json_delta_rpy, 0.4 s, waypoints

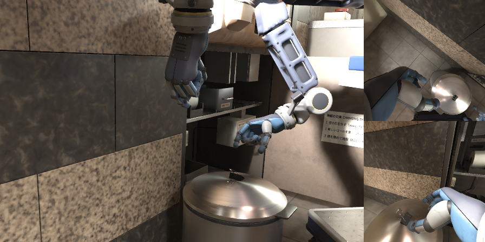R 605 -101 462, 53 53 -66, 71 -71 0, 36, tips 13 6 105, 13 72 106, 5 37 62, -9 34 56. L 785 79 623, -46 -62 -63, -53 -38 76, 31, tips 13 -9 105, 13 -69 105, 5 -37 62, -9 -34 56. Camera 885 635 680, -14 -97 -20, -99 14 3

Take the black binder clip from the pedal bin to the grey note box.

{"right": {"position": {"x": 7.6, "y": 7.6, "z": -18.3}, "rotation": {"roll": 0.2, "pitch": -0.2, "yaw": 0.1}, "thumb": {"thumb_x": 0.0, "thumb_y": -0.1, "thumb_z": 0.0}, "middle": {"middle_x": 0.0, "middle_y": 0.0, "middle_z": -0.7}, "ring": {"ring_x": 0.0, "ring_y": 0.0, "ring_z": 0.1}}, "left": {"position": {"x": 2.9, "y": -2.2, "z": 2.2}, "rotation": {"roll": -1.2, "pitch": 1.1, "yaw": -0.5}, "thumb": {"thumb_x": 0.0, "thumb_y": -0.5, "thumb_z": 0.0}, "index": {"index_x": 0.0, "index_y": -0.2, "index_z": 0.0}, "middle": {"middle_x": 0.0, "middle_y": 0.0, "middle_z": -0.7}, "ring": {"ring_x": 0.0, "ring_y": 0.0, "ring_z": -0.2}}}
